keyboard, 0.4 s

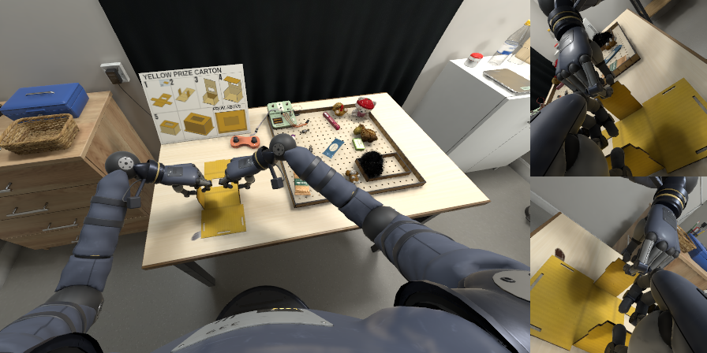R -96 559 355, -22 98 -1, -97 -22 -7, 5, tips 17 34 103, 18 65 107, 6 43 74, -10 40 66, -21 39 60. L -211 559 336, 20 98 6, -95 21 -24, 5, tips 17 -34 102, 18 -65 107, 6 -44 74, -10 -40 66, -22 -39 60. Head -7 54. Camera 1391, 0 81 58, 100 0 0

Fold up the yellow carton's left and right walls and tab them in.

R> a1 f2 s1 z11 thumb 1 -5 2 L> d1 f2 w1 z11 thumb 1 5 3
